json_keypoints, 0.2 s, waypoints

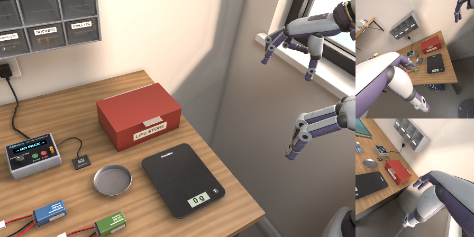R 411 -235 339, 5 -1 -100, 99 -16 5, 95, tips 17 -4 137, 28 107 139, 5 108 138, -11 31 89. L 302 107 408, 0 0 -100, -99 14 0, 106, tips 17 12 136, 28 -115 137, 5 -116 138, -18 -116 134. Camera 433 466 723, 25 -69 -68, -91 -41 9
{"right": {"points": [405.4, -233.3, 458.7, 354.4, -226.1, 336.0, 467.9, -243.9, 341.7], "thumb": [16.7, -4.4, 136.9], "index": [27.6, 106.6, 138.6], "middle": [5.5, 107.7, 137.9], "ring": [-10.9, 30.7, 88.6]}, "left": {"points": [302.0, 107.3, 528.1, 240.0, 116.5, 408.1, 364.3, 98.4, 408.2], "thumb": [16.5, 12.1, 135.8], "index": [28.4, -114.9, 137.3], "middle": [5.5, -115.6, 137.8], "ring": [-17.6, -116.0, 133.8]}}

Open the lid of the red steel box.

{"right": {"points": [446.1, -196.1, 404.9, 436.2, -198.0, 278.6, 513.5, -213.9, 299.1], "thumb": [16.7, 14.4, 137.0], "index": [26.0, 90.0, 138.2], "middle": [5.5, 88.9, 137.9], "ring": [-11.1, 31.0, 89.2]}, "left": {"points": [302.0, 107.5, 528.1, 240.0, 116.6, 408.0, 364.3, 98.5, 408.1]}}
